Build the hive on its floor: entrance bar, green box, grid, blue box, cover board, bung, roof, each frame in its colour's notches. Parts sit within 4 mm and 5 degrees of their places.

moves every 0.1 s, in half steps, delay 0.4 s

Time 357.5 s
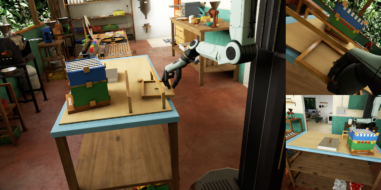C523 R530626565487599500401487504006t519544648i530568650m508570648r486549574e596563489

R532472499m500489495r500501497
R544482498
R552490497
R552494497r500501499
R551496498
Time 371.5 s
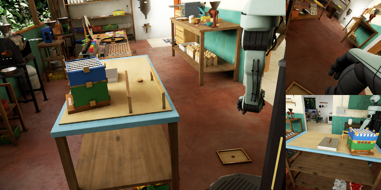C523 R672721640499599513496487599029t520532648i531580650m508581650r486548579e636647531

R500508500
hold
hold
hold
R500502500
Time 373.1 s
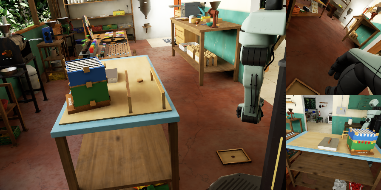C523 R672737640499599513496487599029t520532648i531580650m508581650r486548579e636664531

R500540500e499542498
R499542498e499542498
R499542498e499542498
R500542500e500542500
R500542500e500540500
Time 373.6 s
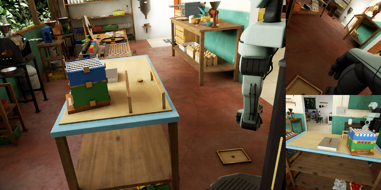C523 R672750640499599513496487599029t520532648i531580650m508581650r486548579e636676531

R500540500e500540500
R500538500e500540500
R500538500e500540500
R500540500e500540500
R500540500e500540500
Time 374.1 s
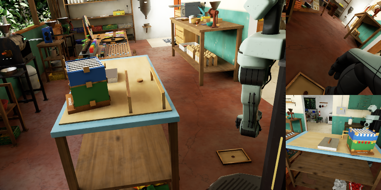C523 R672761640499599513496487599029t520532648i531580650m508581650r486548579e636687531

R500540500e500540500
R500538500e500540500
R500538500e500540500
R500540500e500540500
R500540500e500540500
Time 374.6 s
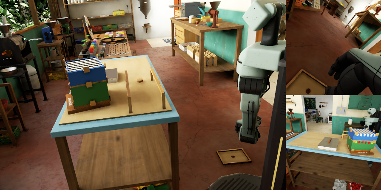C523 R672772640499599513496487599029t520532648i531580650m508581650r486548579e636698531

R500538500e499540498
R500540500e500540500
R500542500e500540500
R500540500e500542500
R500540500e499542498
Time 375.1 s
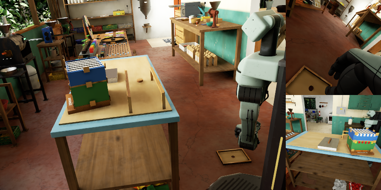C523 R672783640499599513496487599029t520532648i531580650m508581650r486548579e636709531

R500542500e500542500
R500544500e500542500
R500542500e500542500
R500542500e499542498
R500540500e497542499
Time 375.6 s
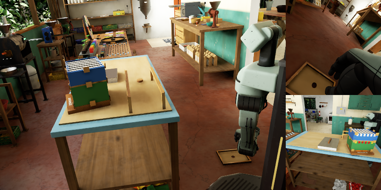C523 R672795640499599513496487599029t520532648i531580650m508581650r486548579e636721531

R500542500e499542498
R500542500e500542500
R500542500e500542500
R500542500e499542498
R500540500e497542499
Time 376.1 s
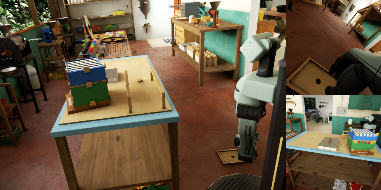C523 R672806640499599513496487599029t520532648i531580650m508581650r486548579e636732531

R500540500e497542499
R500540500e499542498
R500538500e497542499
R500532500e497542497
R500524500e497536497
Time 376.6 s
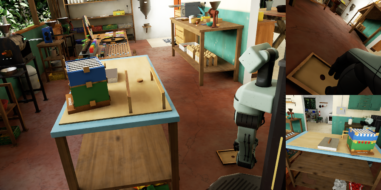C523 R672818640499599513497487599029t520532648i531580650m508581650r486548579e636744531

R500518500e497524499
R500512500e500512500
hold
hold
hold
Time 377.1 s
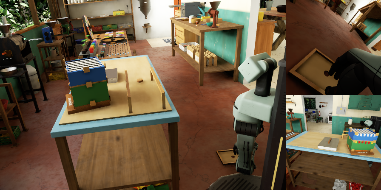C523 R672826640499599513496487599029t520532648i531580650m508581650r486548579e636755531

hold
R500520500t500502501i500497500m500497500
R502538499499500498500t500503500i500498500m500498500
R502544499t501512497i499493498m500494498r500500498
R500542500t500502500i500499500m500499500r500500501
R499540498t500498500r500500501
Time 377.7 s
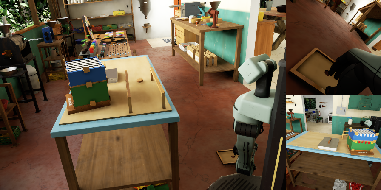C523 R672828640499599513496487599029t520532648i531580650m508581650r486548579e636757531

R500536500t499495502
R500532500
R500528500
R500516500
hold
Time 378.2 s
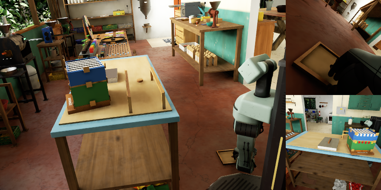C523 R672839640500599512496488599022t520536648i531577650m508578650r486548580e638755534

hold
Rt500505500i500496500m500496500
Rt500507500i500495500m500495500
Ri500494500m500495500
Rt500509499i500494500m500495500
Rt500510499i500494500m500495500
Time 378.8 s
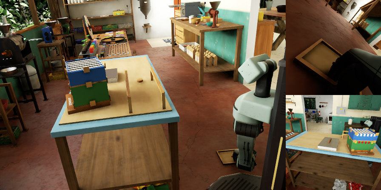C523 R673843640500599512496488599024t520534649i531577650m508578650r486548580e639754536

Rt500502499i500494500m500495500
Ri500493499m500495500
Ri499492499m500494500
Rt500510497i499495498m500498498r500500499
Rt502522494i498492497m499493496r500500497
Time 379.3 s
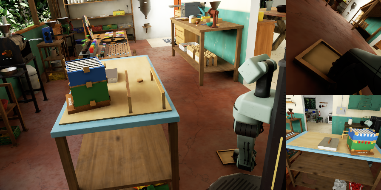C523 R673843640500599513496487599011t520540650i531570651m508570650r486548580e639754536

R498508494t503533488i497488494m499489493r500500496
Rt504534486i496485493m499487493
Rt504533487i496484493m499486493r500500496
Rt504532487
Rr500500497
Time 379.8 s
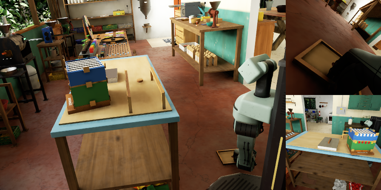C523 R673843641500599513496487599008t520540649i531567651m508567650r486548579e639754536

Rr500501497
hold
R499500498r500501497
R497490499
R497476499r500501497
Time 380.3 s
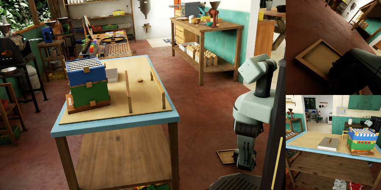C523 R673843640500599513496487599006t520542649i531567650m509567650r486548574e639754536

R500468500
R503468501
R500468500m498485492r500501499
R500468500
R500470500
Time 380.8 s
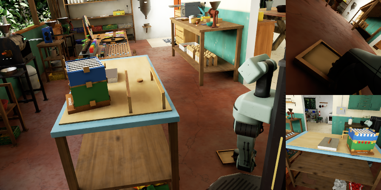C523 R672841640500599512496488599006t520542649i531567650m509567650r486550569e638755535

R500478500
hold
hold
Rt504530488m498484491
hold
